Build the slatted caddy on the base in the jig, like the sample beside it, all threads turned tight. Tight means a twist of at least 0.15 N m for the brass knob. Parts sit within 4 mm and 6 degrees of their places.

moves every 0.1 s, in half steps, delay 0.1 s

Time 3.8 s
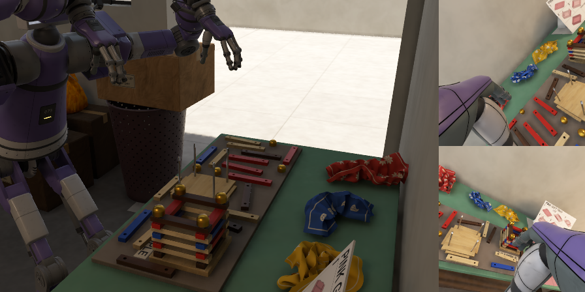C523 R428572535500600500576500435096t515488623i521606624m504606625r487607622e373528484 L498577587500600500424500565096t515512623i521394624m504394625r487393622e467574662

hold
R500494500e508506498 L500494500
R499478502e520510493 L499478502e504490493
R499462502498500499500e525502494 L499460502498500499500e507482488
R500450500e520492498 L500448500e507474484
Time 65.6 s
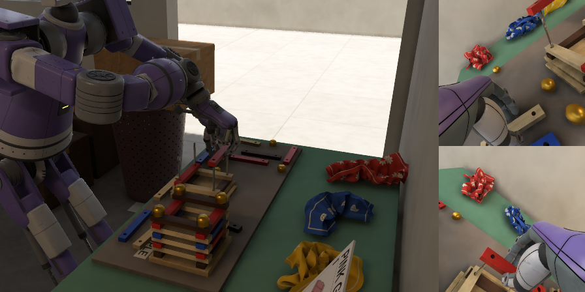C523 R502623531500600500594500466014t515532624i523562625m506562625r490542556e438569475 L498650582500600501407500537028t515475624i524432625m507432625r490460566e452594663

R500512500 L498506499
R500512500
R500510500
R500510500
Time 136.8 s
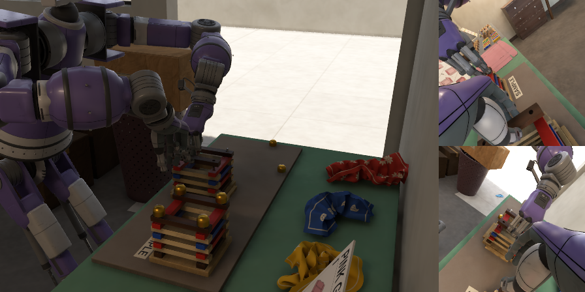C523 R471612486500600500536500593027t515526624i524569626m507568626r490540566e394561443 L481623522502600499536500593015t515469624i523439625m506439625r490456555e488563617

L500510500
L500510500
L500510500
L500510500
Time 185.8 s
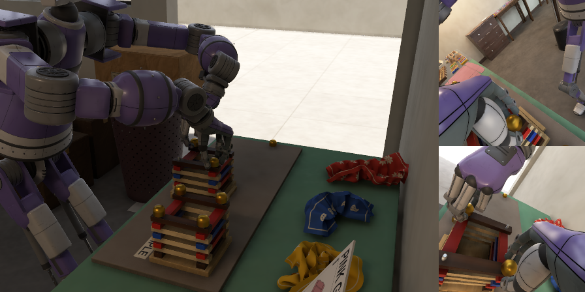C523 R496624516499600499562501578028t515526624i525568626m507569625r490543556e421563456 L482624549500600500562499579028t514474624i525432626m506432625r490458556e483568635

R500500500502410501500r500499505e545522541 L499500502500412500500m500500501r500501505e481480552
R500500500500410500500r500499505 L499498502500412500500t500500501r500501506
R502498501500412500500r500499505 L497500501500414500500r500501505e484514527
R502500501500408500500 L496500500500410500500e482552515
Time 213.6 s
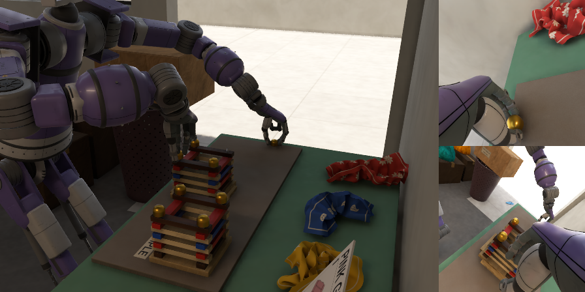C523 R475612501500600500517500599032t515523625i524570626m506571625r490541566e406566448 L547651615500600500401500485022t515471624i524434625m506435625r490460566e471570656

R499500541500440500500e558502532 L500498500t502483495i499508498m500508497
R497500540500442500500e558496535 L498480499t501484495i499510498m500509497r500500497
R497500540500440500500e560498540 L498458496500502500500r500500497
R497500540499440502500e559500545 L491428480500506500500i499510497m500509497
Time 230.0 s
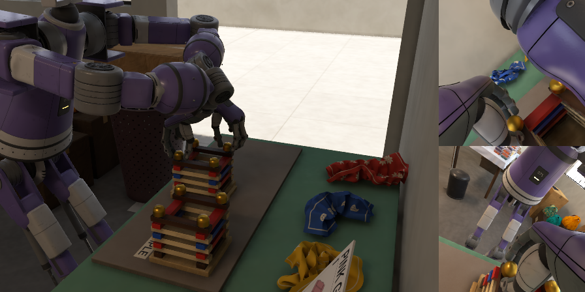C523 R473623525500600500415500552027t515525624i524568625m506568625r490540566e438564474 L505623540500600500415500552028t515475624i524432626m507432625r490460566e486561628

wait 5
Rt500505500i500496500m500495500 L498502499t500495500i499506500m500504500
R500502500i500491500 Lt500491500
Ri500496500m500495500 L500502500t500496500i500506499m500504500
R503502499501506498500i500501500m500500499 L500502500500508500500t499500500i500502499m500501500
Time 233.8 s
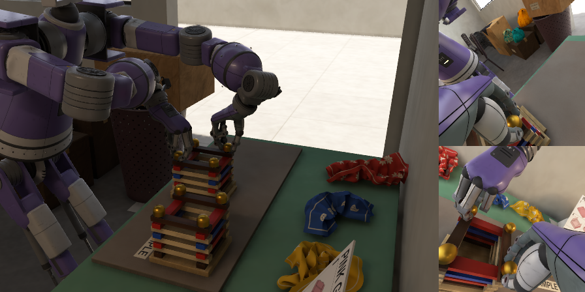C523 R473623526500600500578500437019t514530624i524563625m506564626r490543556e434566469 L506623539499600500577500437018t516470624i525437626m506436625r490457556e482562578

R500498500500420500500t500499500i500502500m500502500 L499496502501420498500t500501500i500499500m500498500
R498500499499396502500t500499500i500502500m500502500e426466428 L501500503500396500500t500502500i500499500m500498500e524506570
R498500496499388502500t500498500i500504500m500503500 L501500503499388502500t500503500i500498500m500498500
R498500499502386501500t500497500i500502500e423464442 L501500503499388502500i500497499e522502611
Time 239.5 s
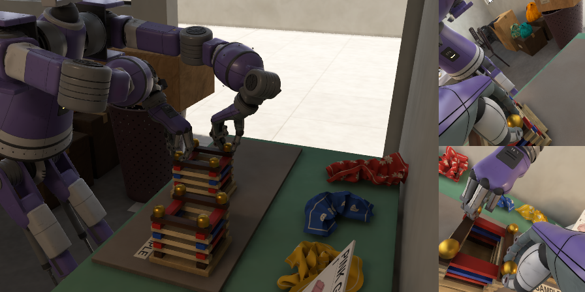C523 R473624526501600501580500440017t514530624i525562625m506563625r490543556e434562468 L505624539499600499580500440018t516469624i524436625m506437624r489457556e482563579

hold
hold
R500498500 Lm500510496
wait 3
Rt504518494i498491497m500492497 L502496501t501483494i498511496m500507497
R500496500500492500500t501505499i499497499m500498499 L501494503500492500500t500495498i500503499m500502499
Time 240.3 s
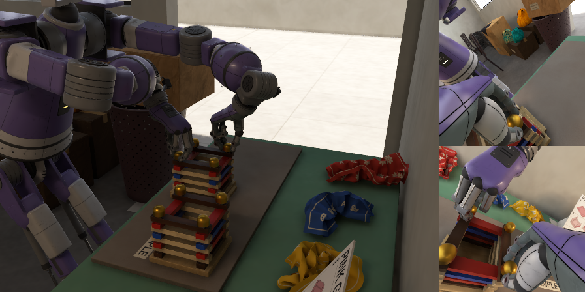C523 R473624526500600500577500436017t514531624i525563625m506563625r490543556e435561470 L505624539500600500577500436018t516469624i524436625m506437625r489457556e482562578

R500496500500454500500t500499500i500501500m500501500 L501496503501456498500t500501500i500499500m500499500
R498498499500414500500t499499500i500501500m500501500e444472438 L501496503501414498500t500501500i500498500m500499500e516502544
R498498499500394500500t499499500i500502500m500502500 L500498500500394500500t501501500i500498500m500498500
R498500499500390500500t499499500i500502500m500503500e421470434 L499500502499390502500t501502500i500498500m500498500e526502597
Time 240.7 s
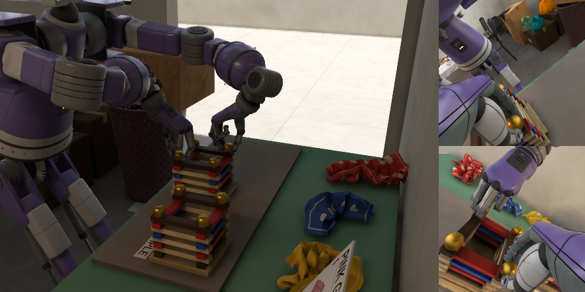C523 R473623526500600500593500464021t515528624i525565626m506564625r490543556e430559463 L506623539501600500593499464022t515471624i524434626m506435625r489457556e484563583

R498500499500390500500t500497500i500503500m500504500 L501502503499390502500i500498500
R498500499501396503500m500502500e449458468 L501500503499396502500
R498498499502414501500e476444490 L499498502497414501500t500501500r500500501
R501498498503434499500r500500501 L497500501497434501500r500501502
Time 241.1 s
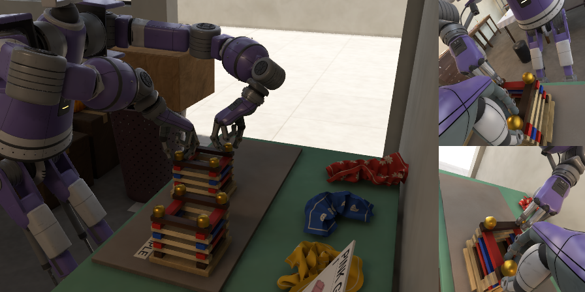C523 R472624525499600499591502542027t514526624i525568626m506568625r490543556e416551452 L506623540501600501591499541026t516473624i524432626m506433625r489457556e488563604

R501500498502444501500r500499503 L497502501499444502500r500502504
R501500498500446500500 L499502502499446502500r501502506e495492560
R503500499500446500500r500499502e506516501 L501500503498444499500t499501500m500499500r501502506
R502500501500444500500e501560491 L499500502498442499500r500501505
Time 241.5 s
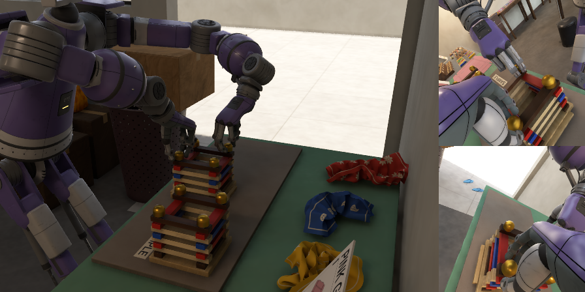C523 R472623525500600499564501577028t514525624i525568626m506568625r490542558e416541454 L506623540500600500564500577026t516474624i524432626m506433625r490459560e488562618

R500500500502440501500i499500500r500499503e501578491 L498498499500442500500r500500503
R499500497500438500500r500499505e509574501 L498500499500440500500
R498502499500438500500r500499505 L500502500500440500500r500500501e493464531
R499500502500436500500r500499504 L501500503500436500500r500500501
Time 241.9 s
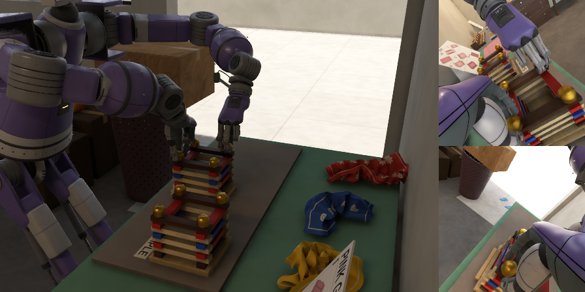C523 R473623525500600499526501597028t514525624i524568626m506568625r490541561e417555453 L505623540501600501526499597028t515474624i524432626m506432625r490460565e486558628

R502500501500436500500 L499498502499436502500
R503500499500438500500 L498498499499438502500
R500500500500438500500e540508535 L497500498499438502500e500490504
R500500500500438500500 L497500498500438500500e499526509
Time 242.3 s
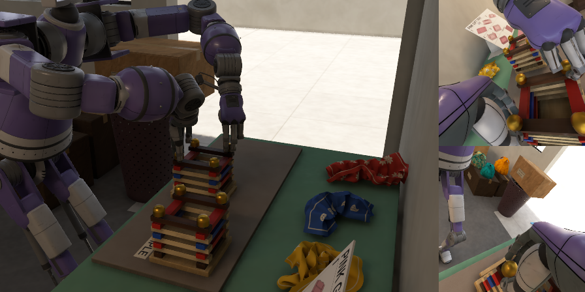C523 R473623525500600500480500598028t514525624i524568626m506568625r490540565e424561458 L505623540500600501479499598028t515474624i524432626m506432625r490460566e485548631

R502500501498436499500 L500502500500436500500e500552512
R502502501498420499500 L502500501500418500500
R502500501500406500500 L503498499499404497500
R500500500499434502500t501500500e539496549 L502498497499432497500
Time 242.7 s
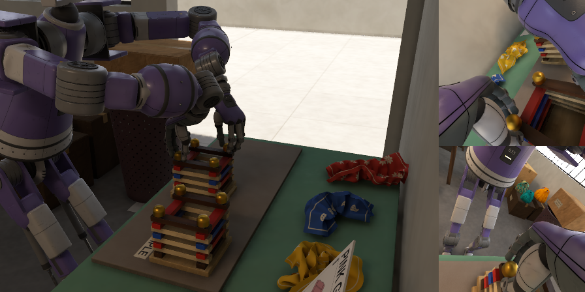C523 R473623525500600500428500569028t514525624i524568626m506568625r490540565e437563471 L505623540499600501428499570028t515474624i524432626m507431625r490460566e486557629

R500500500497472501500r500500501 L501498498
R501500498498496499500 L500500500500496500500
L500500500
R500500500t500502500i500497500m500497500 L500500500500500500500t500499501i500503500m500502500
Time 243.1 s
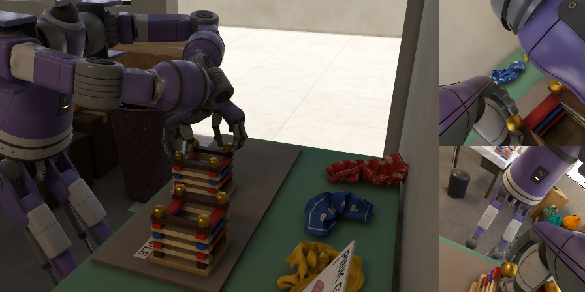C523 R473623525500600500415500552028t515525624i524568626m506568625r490540566e439562474 L505623540500600500415500553028t515474624i524432626m506432625r490460566e486558627

R500502500t500505500i500494500m500495500 L500502500t500494501i500506500m500505500
Ri500494500m500495500 L500506500t500493500
Rt500504500i500494500m500500499 Li500501500m500505500
R501502498500504500500i499497499m500497499 L498504499502504501500t500495499i499503499m500502499
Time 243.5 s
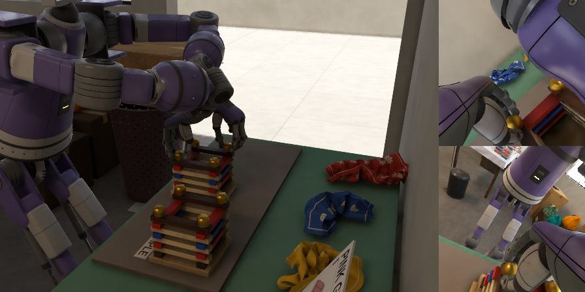C523 R473623525500600500415500552021t515529624i524564626m506565626r490540566e439562474 L505623540500600500415500552021t515471625i524435626m506435626r490460566e486558627

R501502498500540500500t501513496i498493497m500492497r500500498 L500502500502540501500t501486495i498509497m499507497r500500498
R501502498500578500500t502521493i498489496m499487496r500500497e457500447 L499504502502580501500t503476492i498514496m499511495r500500497
R500500500500590500500t503525490i498486495m499485494 L499502502500590500500t503474490i498515495m499514494e490474532
R500500500501578498500t503524491r500500497 L500500500497576501500r500500497
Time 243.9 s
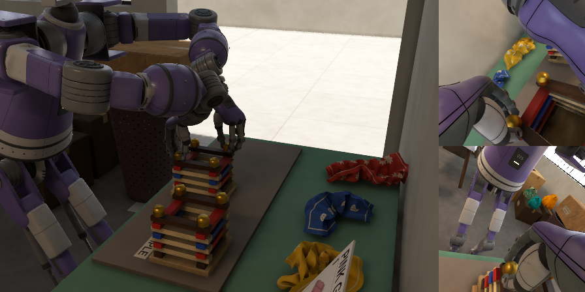C523 R473624525500600499446500584017t515531624i524563625m506564625r490540563e432562465 L505624540500600501446499584018t515468624i524436626m505435625r490460563e485555632

R501500498501570498500r500500497 L502500501499568502500r500500497
R501500498500568500500t502523491 L502500501500568500500
R501500498500570500500r500500497e457482463 L503500499500568500500r500499497e503512488
R501500498501570498500 L503500499500568500500
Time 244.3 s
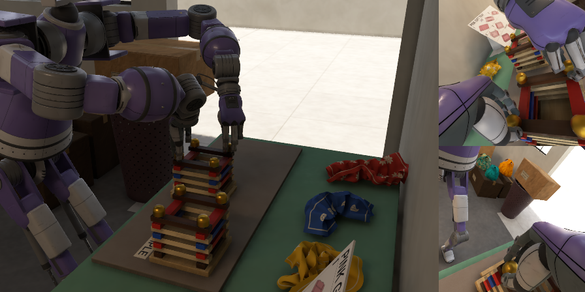C523 R473624525500600499487501599017t516532624i525563625m506564625r490540561e424562458 L505624540500600501487499599017t516468624i524437625m505436625r490460560e485554633

R501500498501568498500r500501497e463466473 L501500498498568499500
R501500498500566500500e478446487 L501500498498566499500t500476490m501512495r500499497
R501500498500562500500e489422498 L501500498500562500500
R502500497500560500500t501523491r500501499 L501500498500560500500
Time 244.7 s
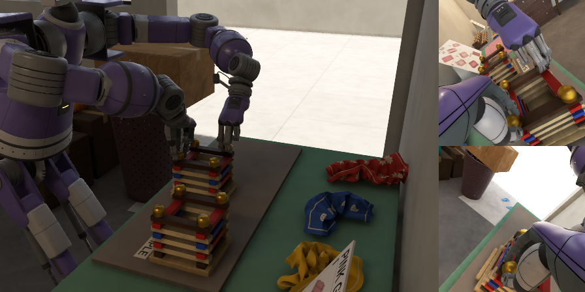C523 R472624525500600499535501594017t516531624i525563625m506564625r490541557e417554453 L505624540500600500535500594017t517468624i524437625m506436625r490458557e486560628

R500500496500558500500 L501500498500558500500
R499500497500556500500 L501500498500556500500
R500500500500552500500t500523491r500501499 L501500498500552500500e506500448
R500500500500554500500 L501500498501552498500t499475491r500499500
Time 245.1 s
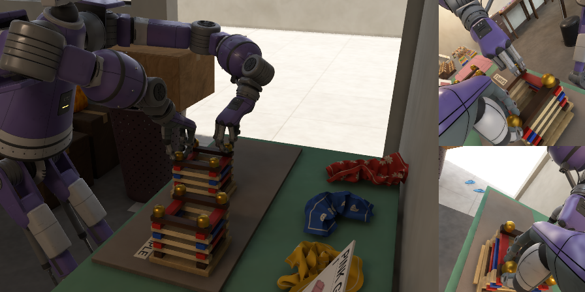C523 R472624525499600500569501572017t517531624i525563625m506564625r490542557e416542454 L505624540500600500570501572017t517468624i524437625m506436625r490458556e488564617

R500500500500562500500e500538493 L501500498501562498500
R500500500498582499500 L501500498501582498500
R501500498498600499500e539542521 L501500498501598498500
R501500498501610498500 L500500496501606498500
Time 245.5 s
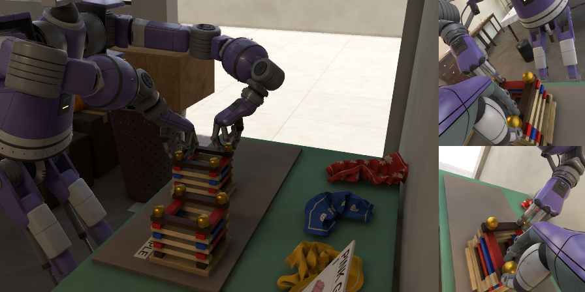C523 R472624526499600499596501527017t516531624i525562625m506564625r490543556e417550453 L505624540500600499596500527017t516468624i524437625m506436625r490457556e488564603

R501500498501610498500e575528561 L499500497501610498500
R500498500500610500500 L499500497501610498500e477488414
R500498500497598501500 L499500497503598499500
R498498499498556499500 L499500497503556499500
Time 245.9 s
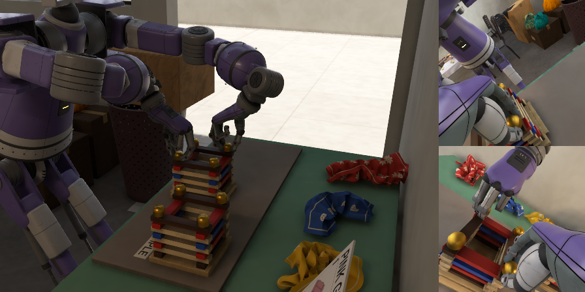C523 R473624526500600501582501443017t515531624i524562625m506564625r490543556e435558468 L506624539499600499583500444017t515469624i524437625m506436625r490457556e483563579

L498498499501520498500
Rt500521492i497489496m500489495
R498498499499500502500t500522492
Rt500517494i498491497m500491496 L500500500
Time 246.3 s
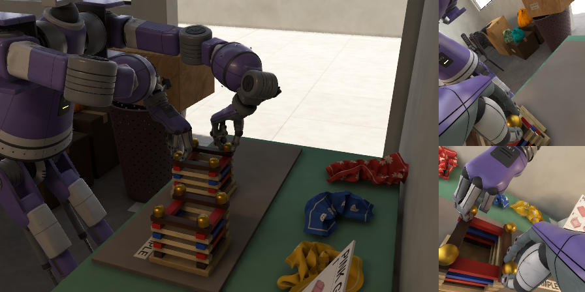C523 R473624526500600500577500436017t515531624i524562625m506564625r490543556e436559470 L505624539499600499577500437017t515469624i524437625m506436625r490457556e482562578

Rt501520493i498489496m500489495
Rt501522492i498488496m500488495
Rt501524491i498487496m500487495
L498500499
L498502499
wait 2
R499498497t501522492i497489496m500488495 L498500499t499477492i497512496m499511496
R499496497500492500500t500510497i499495498m500495498 L498498499500494500500t499490497i499505498m500505498
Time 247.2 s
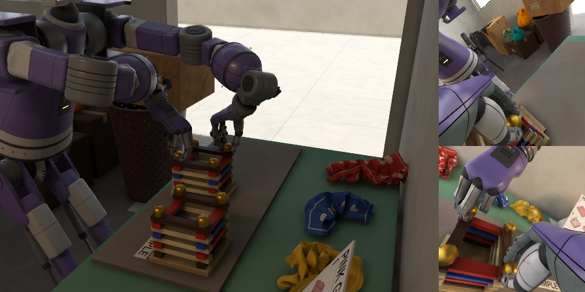C523 R473624526500600500577500436017t515531624i525562625m506564625r490543556e436559470 L505624539500600500577500437017t515469624i524437625m506436625r490457556e482562578

R499496497500454500500t500499500i500501500m500501500e471480466 L498498499500456500500t500501500i500499500m501500500
R499498497502414501500 L498500499500414500500m501499500
R499498497502394501500t499499500i500502500m500502500e425468427 L500500500500394500500t501501500i500499500m500499500e523506572
R498498499500390500500t499499500i500502500m500503500 L502500501500390500500t501501500i500498500m499498500
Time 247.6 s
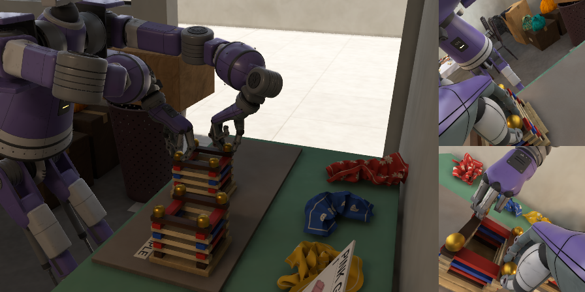C523 R473624526499600500593501464021t516528624i525563625m506565626r490543556e430556464 L505624539501600500594499465021t515471625i525435625m507435625r490457556e484563583

R498498499500390500500t499498500i500503500m500504500e430466449 L502498504500392500500t501502500i500497500m500496500
R498500499502394501500m500502500 L501500503499396502500t500503500i500497500m500498500e513498615
R498498499503414499500m500501500e476444493 L499500502499416502500t500503500i500499500r500501501
R501498498503436499500i500501500r500500501 L499498502497438501500i499500500r500501505
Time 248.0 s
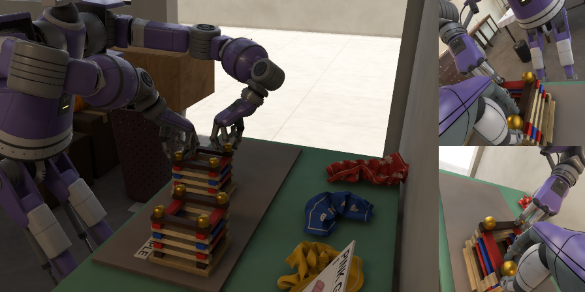C523 R472624525499600499591502541026t515526624i525566626m506568626r490543556e417549453 L505624539501600501591499541026t515473625i525432625m507432625r490457556e488564604

R501498498503450499500i499502500r500499505 L499498502498452499500r500501505
R501500498502454501500i499501500 L501500503500454500500r500501505
R504500498500456500500r500499505 L501500503500454500500r500501505
R504500500498452499500r500499505e501534491 L500500500499452502500r500501504
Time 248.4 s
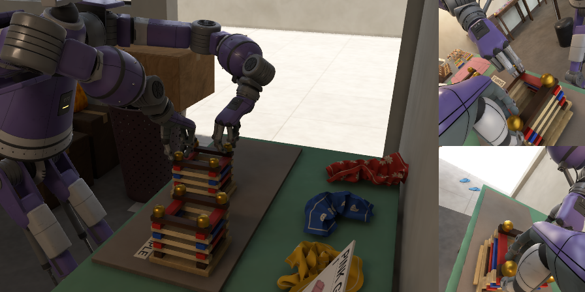C523 R472623525499600500567501575027t515526624i524568626m506568626r490542560e417538456 L505623540500600501566499575028t515475625i524432625m507432625r490458561e488563617

R502500501500446500500r500499505e493582477 L500500500498448499500r500501503e493484547
R498500499502444501500e498588485 L498500499500446500500
R498500499500442500500e505574496 L499500502500444500500r500500501e494466534
R500500500500440500500 L499500502500440500500
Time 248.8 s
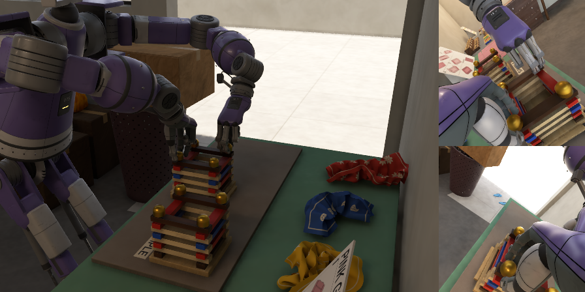C523 R473623525499600500535501594027t515526624i524568626m506568626r490541565e417550454 L505623540500600500534499594028t515475625i524432625m507432625r490460565e486560626

R500502500500438500500 L499502502500438500500
R502498501501436498500 L500498500500436500500e495448509
R500500500500436500500 L498500499499436502500e496458502
R501500498500438500500 L497500498499438502500e498496508
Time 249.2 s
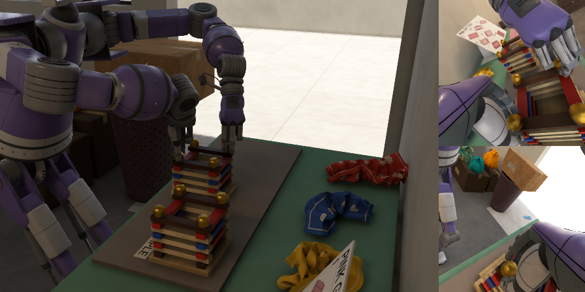C523 R473623525500600500490500600027t515526624i524568626m506568626r490541566e423559457 L505624540501600501489499599028t515475625i524432625m507432625r490460566e485551631

R502502501500438500500 L497502501500438500500e499534509
R502500501498436499500 L500500500500434500500e500552507
R502500501498418499500 L503498499498418499500
R502502501498408499500e556498566 L503500499498406499500
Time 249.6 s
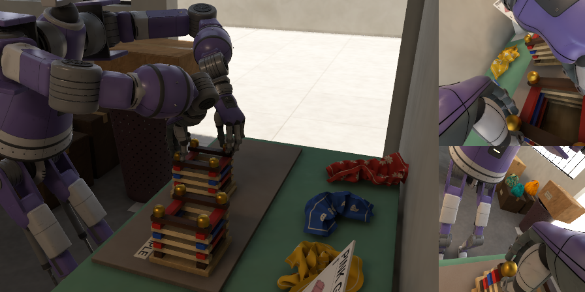C523 R473623525500600500446500584027t515526624i524568626m506568626r490541566e431561465 L504624540499600501446499584028t515475625i524432625m507432625r490460566e485555632

R502500501499438502500 L504496498499436497500e508520467
L501498498501476498500
hold
R498502499498500499500
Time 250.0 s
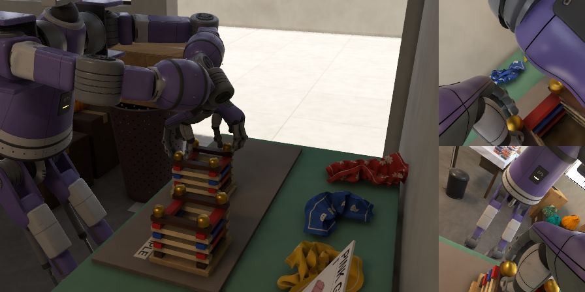C523 R473623525500600500415499553027t515526624i524568626m506568626r490541566e439560474 L505623540500600500415500552028t515475625i524432625m507432625r490460566e486560627

hold
Rt500502500i500497500m500497500 Lt500497500i500503500m500503500
Rt500504500i500494500m500495500 L500502500t500494500i500505500m500505500
R500502500t500504500m500495500 L500504500i500505500m500505500
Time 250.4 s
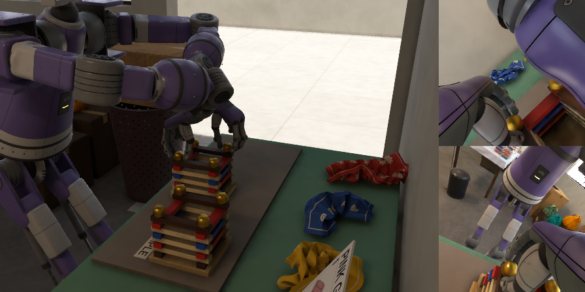C523 R473623525500600500415500552025t515527624i524566626m506567626r490541566e439560474 L505623540500600500415500552025t515474625i524434626m507433625r490460566e486560627

Rt500504500i500499499m500499499 Lt500495500i500506500m500505500
R501502498500508500500t500501500i499497499m500498499 L500502500500506500500t500494498i499503499m500503499
R501502498500544500500t501510497i499493498m500494498r500500499 L500502500500542500500t501484495i499508497m499507497r500500498
R500502500501580498500t502519494i498488497m500489496r500500497 L499504502501582503500t502475490i498512495m499511494r500500497e491476539
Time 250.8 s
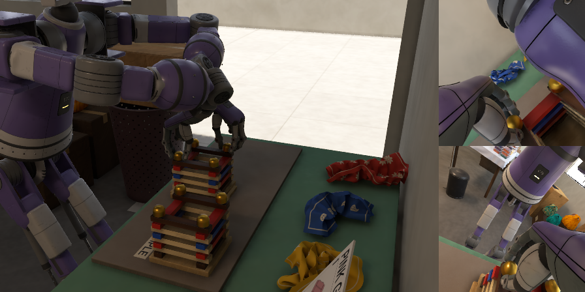C523 R473624525500600500416500554021t515529624i524565625m506566625r490541566e439560474 L505624540500600500416500554020t515471625i524436626m507436626r490460566e486560627

R500500500501588498500t503525490i498485495m500486494e446496438 L501502503501588503500t502474490i498513495m499512494
R501500498500580500500r500500497 L502500501500580500500i498514496m500513495r500500497
R501500498500572500500t504525491r500500497 L502500501498572499500r500500497
R498500499501570498500t504524491i497486495m499487495e453488458 L502500501500570500500
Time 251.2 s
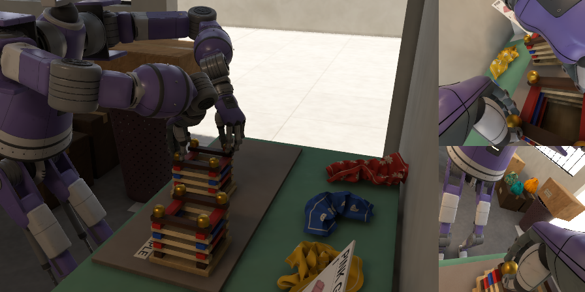C523 R473624525500600499459501591017t514531624i525563625m507564625r490541563e429560463 L505624540500600501459499591017t516469624i524437625m506436625r490460563e485555633

R498500499501570498500r500500497 L503500499500570500500i497514495r500500497e506510482
R501500498502570501500 L503500499500570500500
R501500498500568500500r500501497e468462479 L503500499500566500500
R501500498500566500500 L503500499499566502500r500499498
